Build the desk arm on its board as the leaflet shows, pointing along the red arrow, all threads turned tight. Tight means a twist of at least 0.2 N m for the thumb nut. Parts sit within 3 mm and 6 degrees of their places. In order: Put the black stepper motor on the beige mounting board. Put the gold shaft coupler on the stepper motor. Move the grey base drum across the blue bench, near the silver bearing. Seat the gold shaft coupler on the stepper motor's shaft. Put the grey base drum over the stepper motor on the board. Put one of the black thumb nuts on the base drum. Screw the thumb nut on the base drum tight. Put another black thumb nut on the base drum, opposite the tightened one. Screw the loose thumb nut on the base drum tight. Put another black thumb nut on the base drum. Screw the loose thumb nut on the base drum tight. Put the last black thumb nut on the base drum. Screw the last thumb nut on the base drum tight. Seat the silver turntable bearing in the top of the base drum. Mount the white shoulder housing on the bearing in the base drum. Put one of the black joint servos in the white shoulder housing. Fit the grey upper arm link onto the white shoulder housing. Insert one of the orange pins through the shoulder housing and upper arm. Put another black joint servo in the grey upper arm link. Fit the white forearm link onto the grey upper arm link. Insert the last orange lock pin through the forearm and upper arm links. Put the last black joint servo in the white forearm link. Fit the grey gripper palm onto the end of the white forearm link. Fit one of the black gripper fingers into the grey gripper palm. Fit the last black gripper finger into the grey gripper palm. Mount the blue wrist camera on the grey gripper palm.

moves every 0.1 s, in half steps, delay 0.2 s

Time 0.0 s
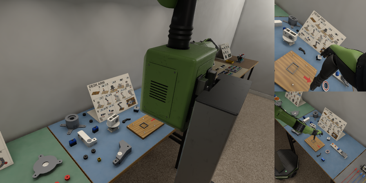C528 R535654514500600500422500563096t515488623i521606624m504606625r487607622e595548480

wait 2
Ri501500500r500489501
Ri502500500m501500500r500458494
Rm502500500r502436467
Rm502500500r503448447
Ri501500500r502476456
Rr501496478
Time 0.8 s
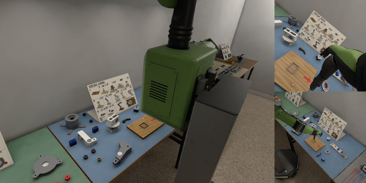C528 R535654514500600500422500563096t515488623i522605624m504606625r487579621e595548480

Rr500499493
Rt500501500i500499500m500499500r500500495
R499494516508510505500t500509501i500488501m500491500
R499484542519526509500t500511501i500485501m500488500
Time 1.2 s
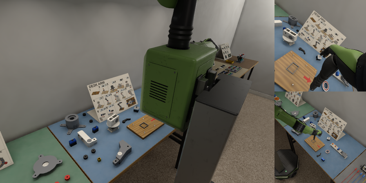C528 R535654514500600500422500563096t515488623i524605624m506606625r490539570e595548480

R502476560527540514500t500515501i500487500m500488500
R503474568529548516500t500512500i500496500m500488500
R500474566527554516500t500506500i500495500m500494500
R496478562523558516500t500505500i500496500m500495500
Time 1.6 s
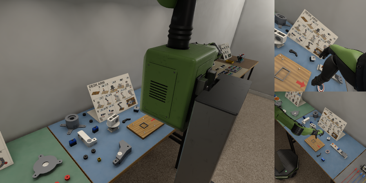C528 R535651522495599511433489574079t515499624i524591625m506595625r490540566e600555475

R486484557519560515500t500505500i500498500m500499500
R478486559511560513500t500514499i500496500m500495499r500501498
R471480566505560510500t500504500i500497500m500498500r500500499
R474470582500560506500t500497500i500499500m500498500r501500500
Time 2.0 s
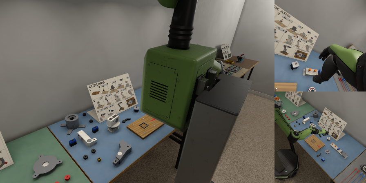C528 R535646536493595530469470590064t515508624i524586625m506588625r490540566e604577465

R483462597494558504500r500500501
R499460604488554501500r500500501
R509462599482550501500
R514464589474546502500
